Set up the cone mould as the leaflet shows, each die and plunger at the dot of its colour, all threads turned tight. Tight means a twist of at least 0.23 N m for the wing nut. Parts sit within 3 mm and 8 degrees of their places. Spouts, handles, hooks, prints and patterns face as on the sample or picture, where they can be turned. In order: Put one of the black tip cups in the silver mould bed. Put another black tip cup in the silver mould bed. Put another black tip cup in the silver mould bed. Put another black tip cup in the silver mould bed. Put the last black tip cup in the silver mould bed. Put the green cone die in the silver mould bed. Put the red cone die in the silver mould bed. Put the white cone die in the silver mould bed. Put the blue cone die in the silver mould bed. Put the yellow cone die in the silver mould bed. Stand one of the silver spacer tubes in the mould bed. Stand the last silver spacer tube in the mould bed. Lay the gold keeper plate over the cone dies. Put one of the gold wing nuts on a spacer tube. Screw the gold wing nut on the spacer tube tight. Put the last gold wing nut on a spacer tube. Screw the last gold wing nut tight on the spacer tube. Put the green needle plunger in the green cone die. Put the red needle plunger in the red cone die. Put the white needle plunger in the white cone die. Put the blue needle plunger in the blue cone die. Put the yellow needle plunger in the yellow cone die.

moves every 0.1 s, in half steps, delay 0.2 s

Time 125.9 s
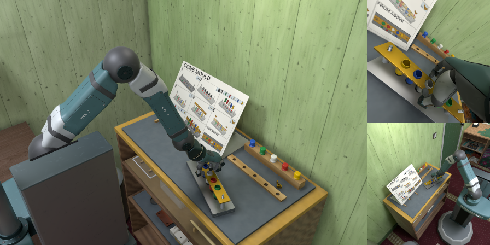C537 R523747494498600498594503534024t517520608i517572608m506545564e459616467

R500490500t500499499i500503499m500500506
R500476500m500500506
R500462500m500500506
R500458500
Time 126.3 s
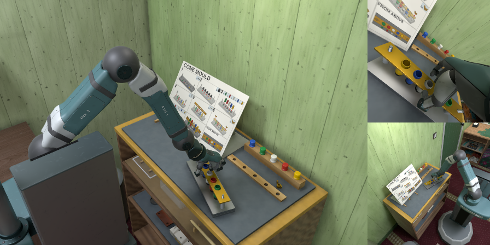C537 R523745494497600498594503534030t516516607i516577608m506544569e457615467

R498472501
hold
R500500500m500500501
hold
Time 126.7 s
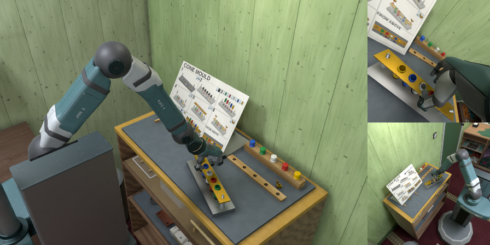C537 R523739494498600498594503534029t516516607i516577607m506544574e454611465

B499500500
B490500500
B476500500
B462500500
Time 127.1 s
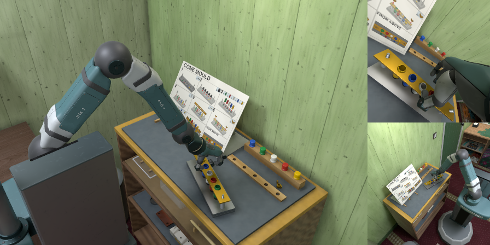C537 R523739493498600498594503534029t516516607i516577607m506544574e455611464

B458500501
B465500501
B482500501
hold
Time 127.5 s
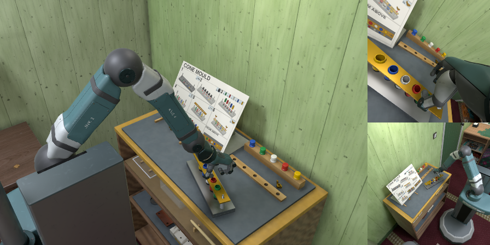C537 R533739480497600499594503534029t516516607i516577607m506544574e464611452

hold
hold
hold
hold
